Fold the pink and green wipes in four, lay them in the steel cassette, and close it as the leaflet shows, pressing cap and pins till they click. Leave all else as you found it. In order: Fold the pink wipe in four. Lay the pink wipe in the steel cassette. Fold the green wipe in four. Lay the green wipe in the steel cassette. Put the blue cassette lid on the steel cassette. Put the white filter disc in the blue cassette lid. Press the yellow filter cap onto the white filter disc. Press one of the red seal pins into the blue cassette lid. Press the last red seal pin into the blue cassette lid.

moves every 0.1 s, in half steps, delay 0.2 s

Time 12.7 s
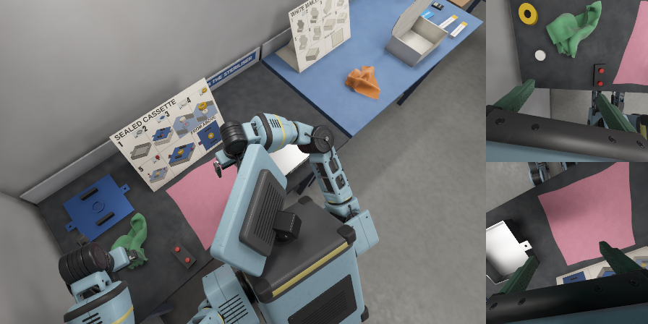C565 R499722352500600500414500449110e567699368 L418714267499600500586500552110e455686204

hold
R500498500 L500498500
R501490498e495500502 L500492500e493498497
R501482498e492498503 L501482498e485494494
R501476498e493492501 L501476498e486486492
R501470498e494482498 L501470498e487478495
R500460500e499470493 L500462500e489470495
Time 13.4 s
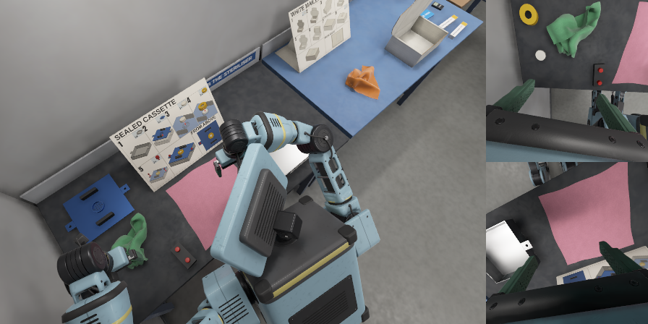C565 R499720352500600500414500449110e566699368 L418712267499600501586500552110e453686204

R500454500502500501500e500460489 L500454500e491464496
R500448500e501454487 L500448500502500501500e494460500
R500450500e502454486 L500450500e496460500
R500456500e502458490 L500456500500500500500e496462500
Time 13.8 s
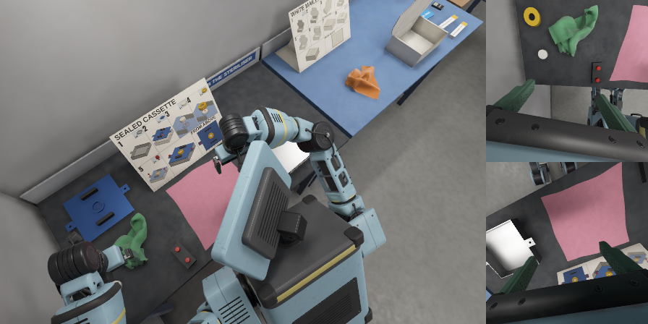C565 R499711351500600501414500450110e565692367 L418703266499600501586500552110e451680203

R500462500e503460493 L500460500e494462498
R500458500e502456490 L500458500e496460498
R500456500e502456490 L500456500e497460501
R500460500e501460492 L500460500e498462499
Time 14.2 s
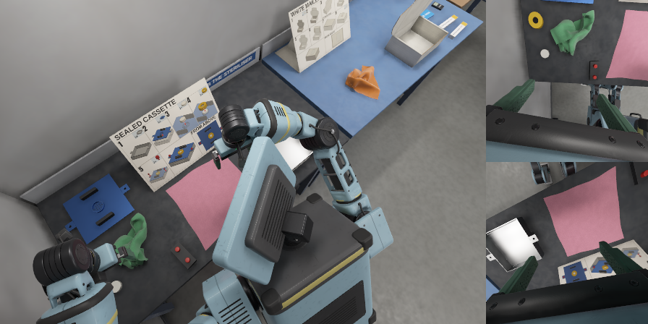C565 R499701351500600501414500450110e565683365 L418693266499600501586500551110e450671203

R500460500e501460492 L500460500e498462499
R500460500e501458492 L500460500e498462499
R500456500e502456490 L500458500e497462501
R500458500e502458490 L500458500e498462499
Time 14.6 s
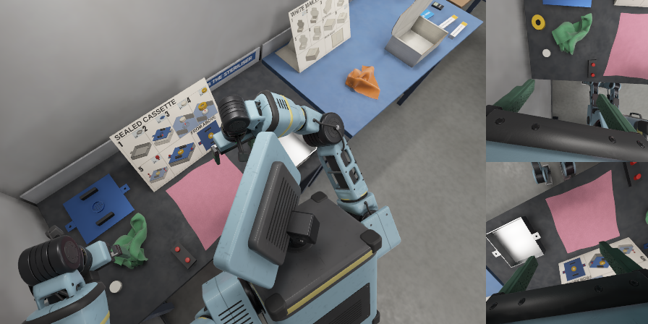C565 R499692351500600501414500450110e566674363 L418684266499600501586500551110e450662203

R500460500e501460492 L500460500e498462499
R500458500e501458492 L500458500e500460500
R500456500e501458492 L500458500e500460500
R500458500e501458492 L500458500e499460497
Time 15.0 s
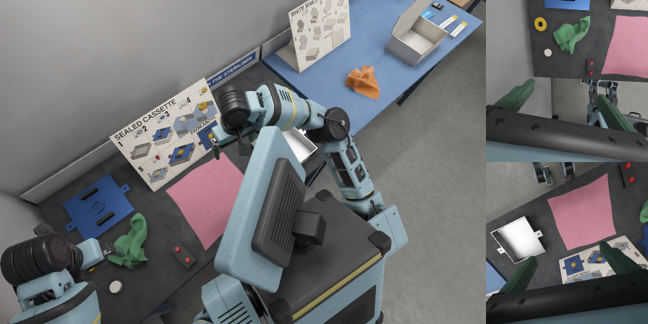C565 R499683351500600501414500449110e566665361 L418675266499600501586500551110e449654203

R500458500e501456492 L500456500e499460497
R500454500e502454490 L500454500e501456498
R500452500502500501500e502454490 L501454498e501456498
R501450498e503454488 L501452498502500501500e502456496
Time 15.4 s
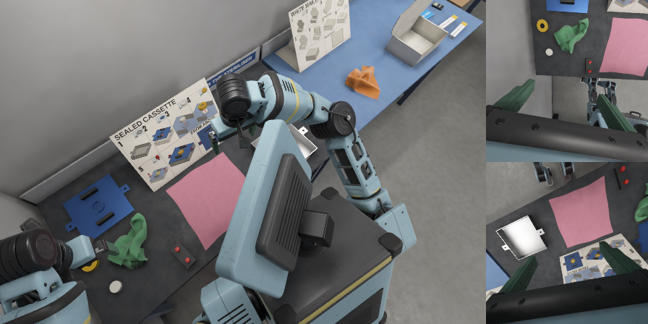C565 R499673351500600501414500449110e566655359 L419665266499600501586500551110e449645203

R501456498e502456490 L500458500e502458496
R500460500e502458490 L500460500e502458496
R500458500e502458490 L500458500e502456496
R500458500e503458488 L501458498e502454494
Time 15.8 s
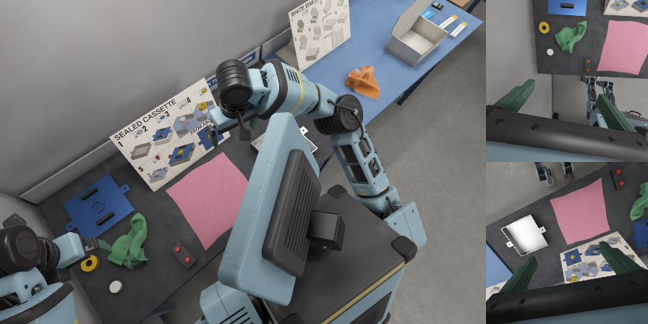C565 R499662351500600502414501449110e567643356 L419655266499600502586500551110e449633202

R501456498e504456486 L501456498e502454494
R501456498e502456484 L501456498e502452494
R500456500e503456482 L501456498e502450494
R500456500e502456479 L500458500e504448495
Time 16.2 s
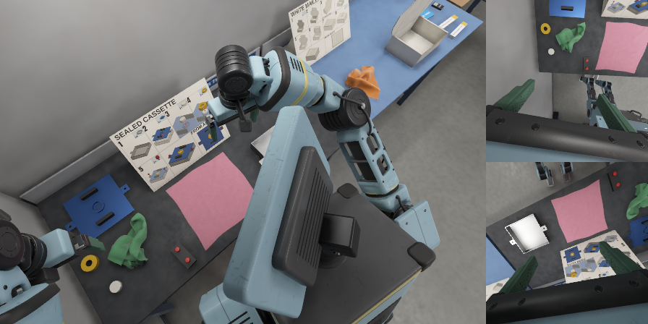C565 R499653351499600502414500450110e567634353 L419645266499600502586500551110e450623202

R500458500e504456476 L500458500e506448496
R499464502e503458471 L499464502e506450496
R498474504e502462468 L499472502e506454496
R498482504e500472470 L497480503e504464500
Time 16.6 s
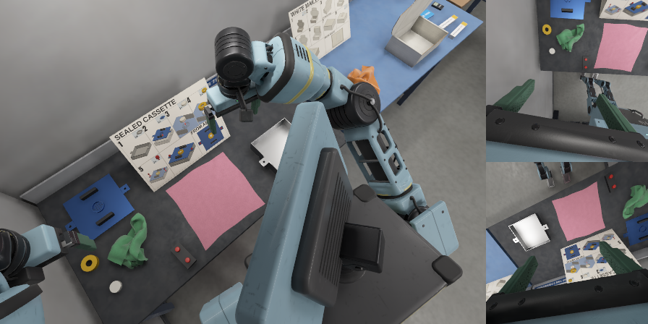C565 R499644351499600502414500449110e567627349 L419637265499600502586500551110e450615201

R498492506498500499500e497486477 L496488505497500501500e500478504
R496500505 L496496505
R497502503 L498500506498500499500
R500498500500500500500 L499500502
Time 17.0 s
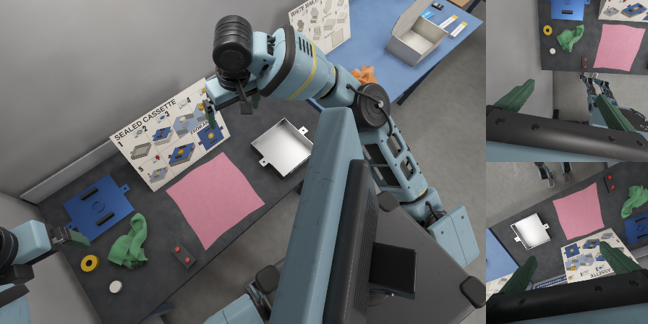C565 R499640351500600501414500449110e567621342 L418633266499600501586500551110e451607201

hold
hold
hold
R500498500 B502499505
